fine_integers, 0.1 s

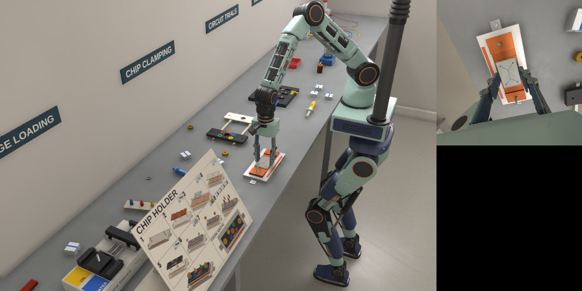R 290 419 43, 0 0 -100, 100 0 0, 49. Base. Camera -229 1703 1011, 42 -73 -55, -88 -47 -4
28962,41880,4333,-22183,-22193,49,4889,0,0,0

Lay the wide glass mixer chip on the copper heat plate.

28982,41891,4344,-22178,-22182,38,6208,-13,7,0
